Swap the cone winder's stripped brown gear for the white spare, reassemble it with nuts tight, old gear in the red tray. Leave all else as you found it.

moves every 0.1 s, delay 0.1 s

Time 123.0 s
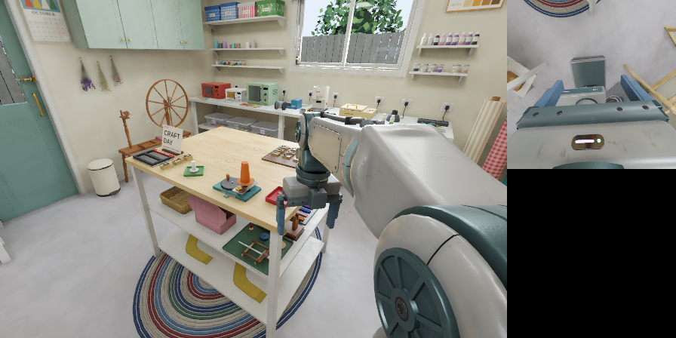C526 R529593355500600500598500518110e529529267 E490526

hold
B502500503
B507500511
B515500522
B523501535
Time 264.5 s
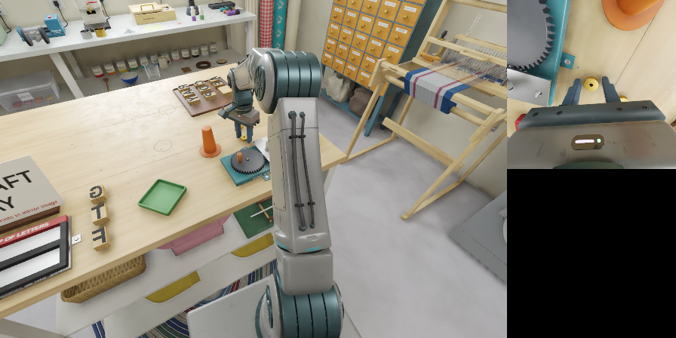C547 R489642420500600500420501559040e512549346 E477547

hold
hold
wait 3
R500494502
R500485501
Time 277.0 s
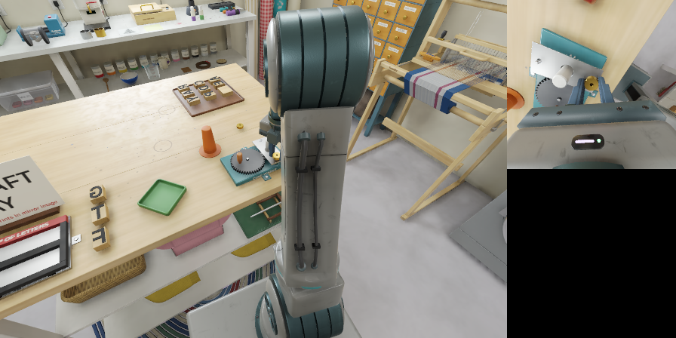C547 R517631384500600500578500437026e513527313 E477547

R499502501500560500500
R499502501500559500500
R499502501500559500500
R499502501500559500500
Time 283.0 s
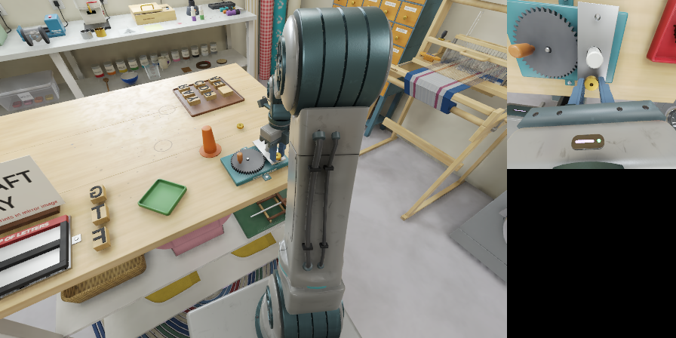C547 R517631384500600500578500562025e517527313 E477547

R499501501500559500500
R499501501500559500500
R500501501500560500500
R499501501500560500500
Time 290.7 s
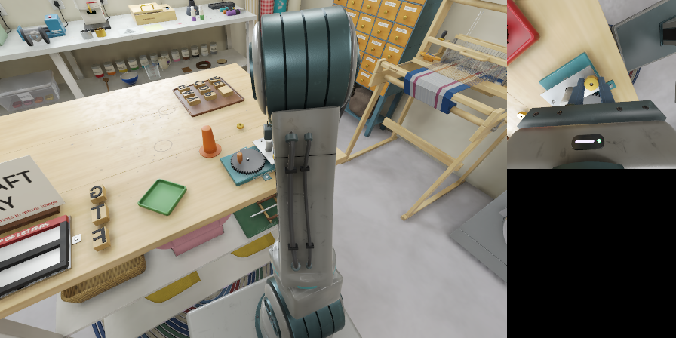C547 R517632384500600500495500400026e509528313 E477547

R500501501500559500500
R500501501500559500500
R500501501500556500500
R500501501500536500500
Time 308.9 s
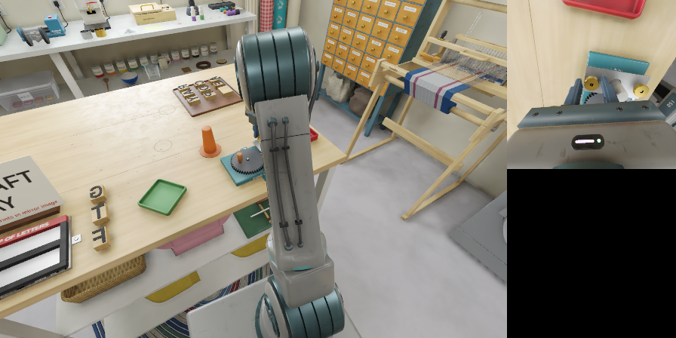C547 R505631406500600500576501435036e505537329 E477547

R499502501500441500500
R500501501500441500500
R500501501500441500500
R500501502500441500500
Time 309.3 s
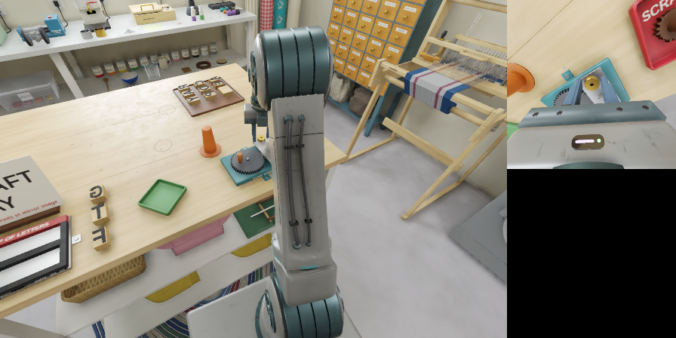C547 R505632406500600500600500503036e510536330 E477547

R499502501499441500500
R500501502499441500500
R499502502500441500500
R500501501500441500500
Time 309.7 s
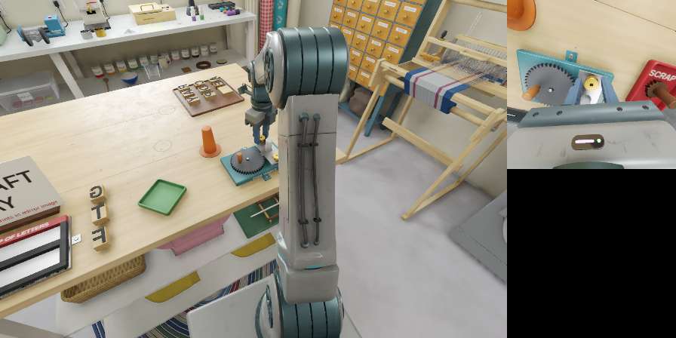C547 R505631406500600500565500576036e515537331 E477547

R499502500500441500500
R499501501500441500500
R500502502500441500500
R500501502500441500500
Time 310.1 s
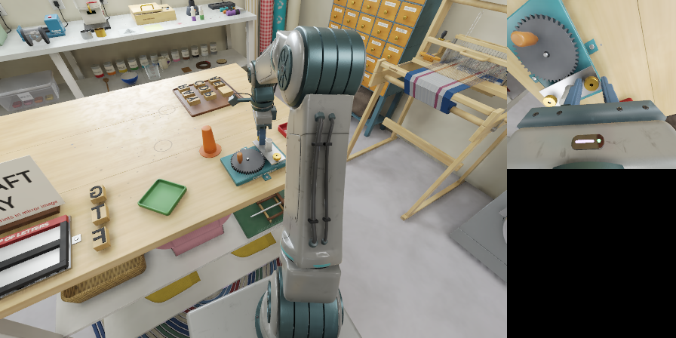C547 R505631406500600500477500597036e520537331 E477547

R500502501499442500500
R499501501499445500500
R499501502500464500500
hold
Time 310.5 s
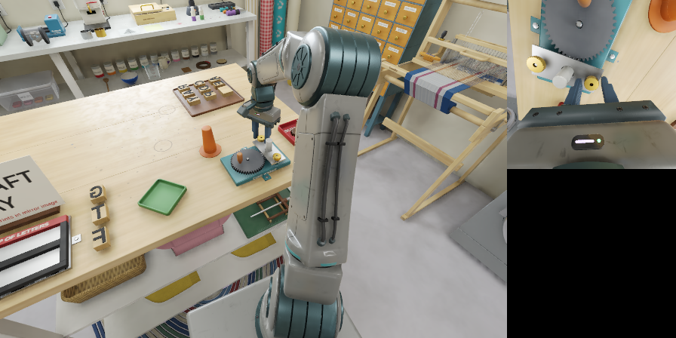C547 R505631406500600499414500551036e525538332 E477547

R499502501500498500500
R499502501500500500464
hold
hold
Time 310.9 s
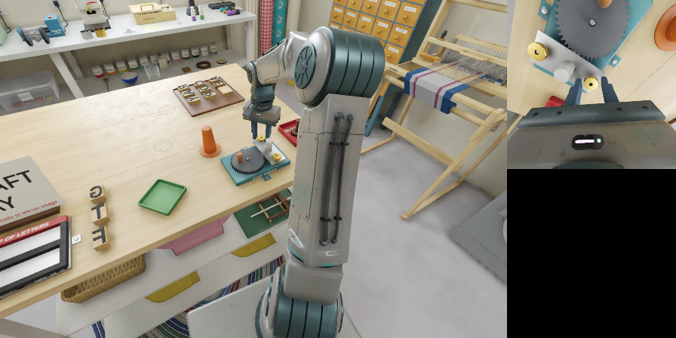C547 R505631406500600500408500539026e526538332 E477547

hold
R499501502500504500500
R499501501500523500500
R499501501500545500500
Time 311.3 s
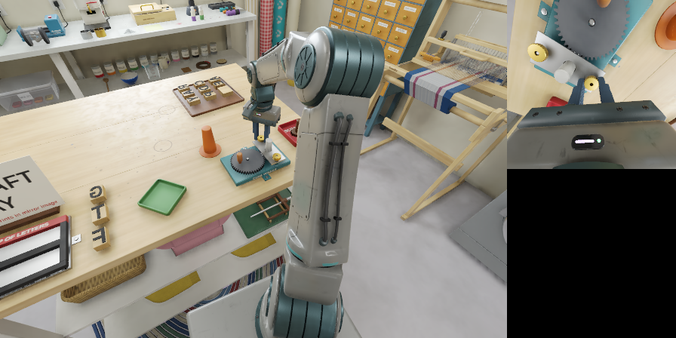C547 R505631406500600500410500543026e526538332 E477547

R499501501500557500500
R499501502500559500500
R499501502500559500500
R499501502501559500500
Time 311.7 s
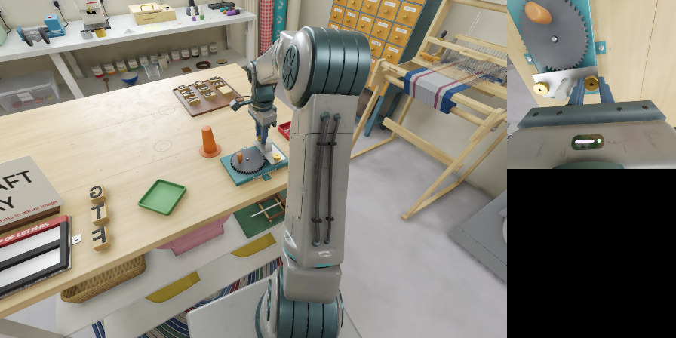C547 R505631406500600499466501594026e521537332 E477547

R499501502501559500500
R499501502500560500500
R499501502500560500500
R499501502501559500500
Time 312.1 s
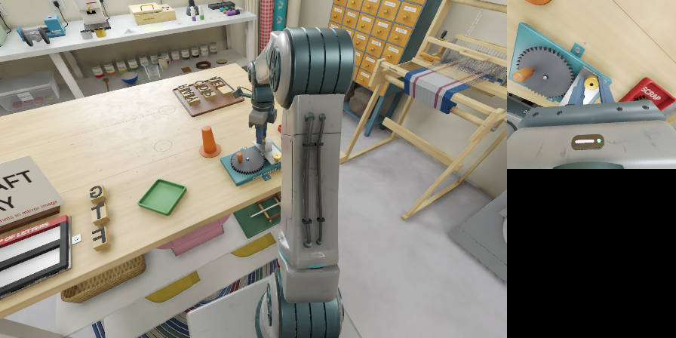C547 R505631406500600499548501588026e516537331 E477547

R499501502501559499500
R499501502500559499500
R499501502500560500500
R499501502500560500500
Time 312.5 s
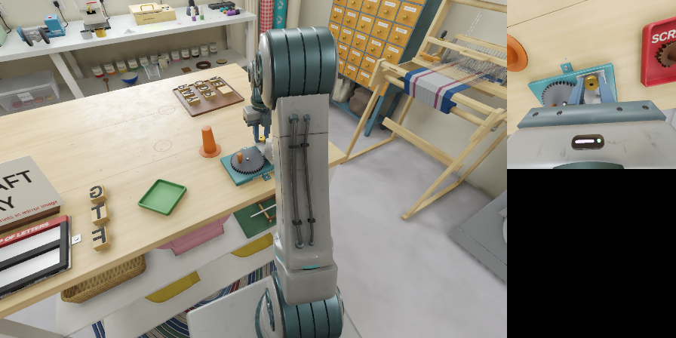C547 R505631406500600499597500524026e511537330 E477547

R499501502500559499500
R499501502501559499500
R499501502501559500500
R500501502500559500500
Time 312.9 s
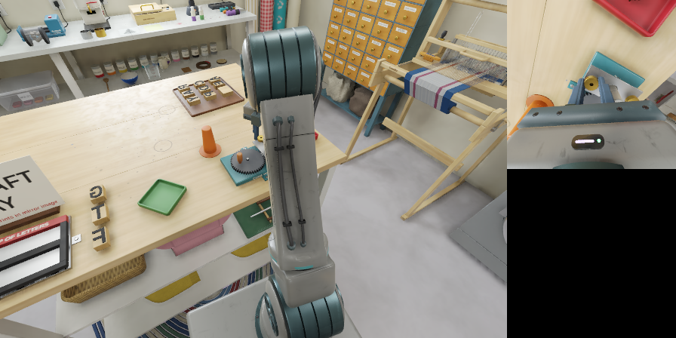C547 R505632406500600500583500444026e506537330 E477547

R500501502500560500500
R500501502500560500500
R500501502500559500500
R500501502500559500500
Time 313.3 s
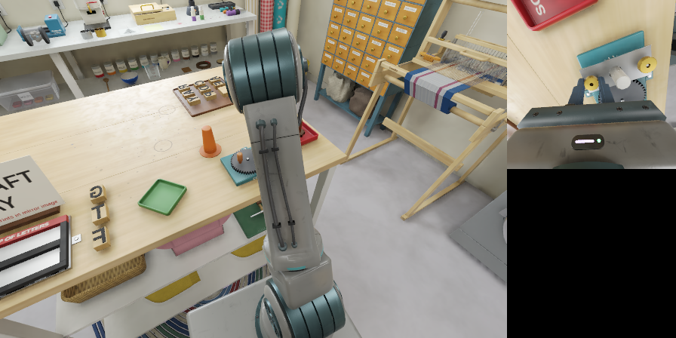C547 R505632406500600500514500401026e501538329 E477547

R500501502500560500500
R500501502500560499500
R500501502500559499500
R500500502500555500500
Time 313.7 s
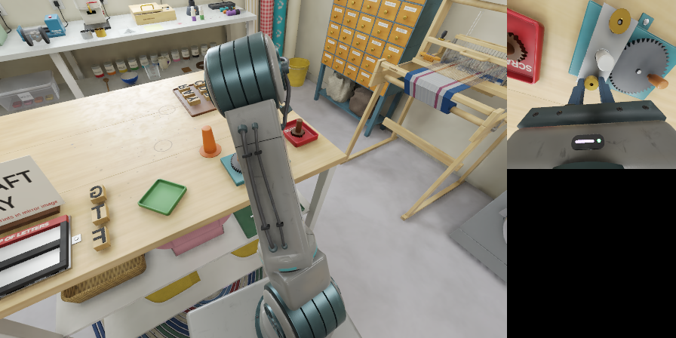C547 R505632406500600499436499423026e495539329 E477547

R499500502501536500500
R499500501501515499500
hold
hold
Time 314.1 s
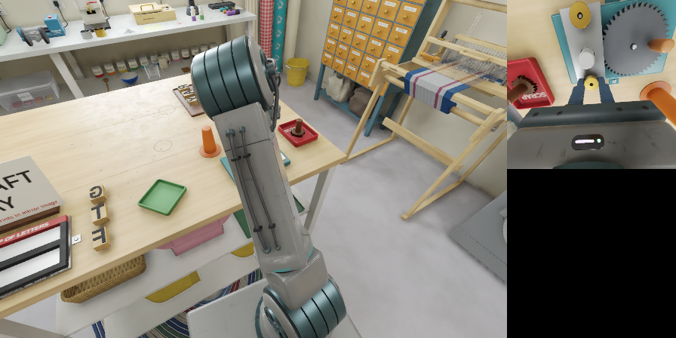C547 R505632406500600500410500457026e491540329 E477547

R500500501500498500510
R500500501500494500500
R500500501500475499500
R500502502500455499500
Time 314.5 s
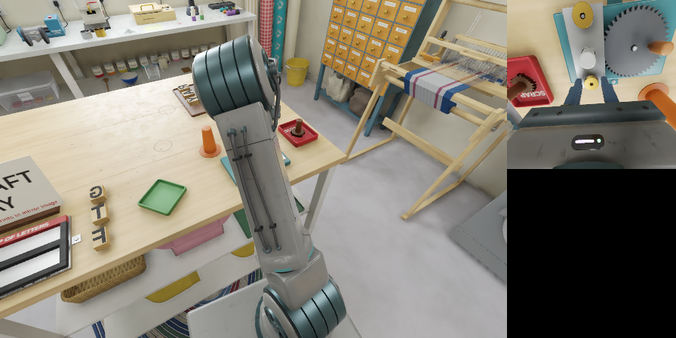C547 R505631406500600500413500451036e491540329 E477547

R500502502500443500500
R500502501499441500500
R499501501499441500500
R499501502500441500500
